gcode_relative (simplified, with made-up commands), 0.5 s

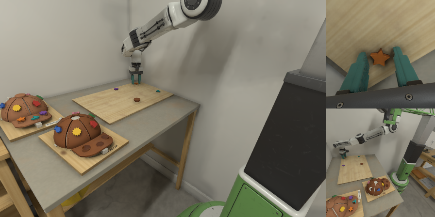R 945 -83 877, 0 -1 -100, 22 98 0, 41. Base. Camera -128 496 1304, 69 -56 -47, -59 -80 8

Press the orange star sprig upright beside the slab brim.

G91 G1 X0.0 Y0.0 Z0.0 A0.0 B0.0 C0.0 S1.1
